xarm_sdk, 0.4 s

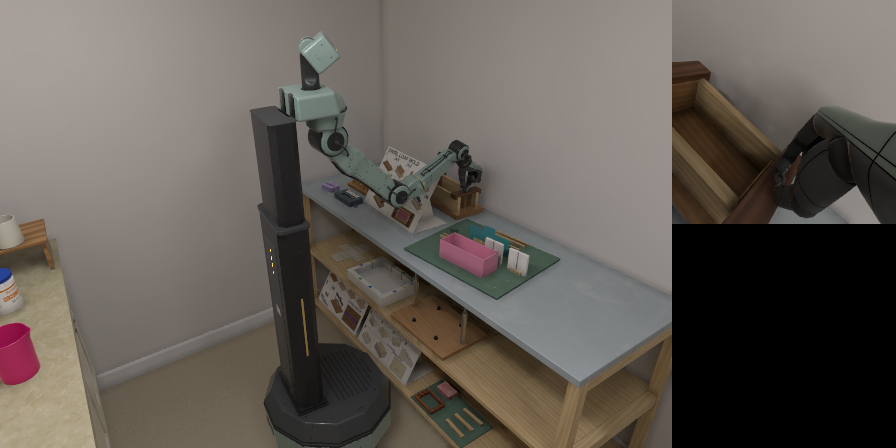R 803 113 141, 2 9 -100, 96 28 4, 7, tips 12 36 148, 22 73 150, 8 52 88, -13 49 78. Base. Camera -575 -1561 1080, 35 81 -47, 91 -42 -5
arm.set_servo_cartesian([803.5, 113.4, 140.5, 177.5, -4.8, 106.6])
arm.set_gripper_position(55)
arm.move_thumb(11.5, 36.2, 148.1)
arm.move_index(22.2, 72.9, 149.7)
arm.move_middle(7.8, 52.4, 87.9)
arm.move_ring(-13.4, 48.9, 77.7)
base.move(0.0, 0.0, 0.0)

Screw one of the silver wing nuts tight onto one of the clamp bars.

arm.set_servo_cartesian([803.8, 111.6, 140.2, 177.6, -4.5, 108.8])
arm.set_gripper_position(60)
arm.move_thumb(19.5, 36.6, 148.0)
arm.move_index(20.5, 75.6, 150.2)
arm.move_middle(7.7, 52.5, 87.2)
arm.move_ring(-13.4, 48.9, 78.4)
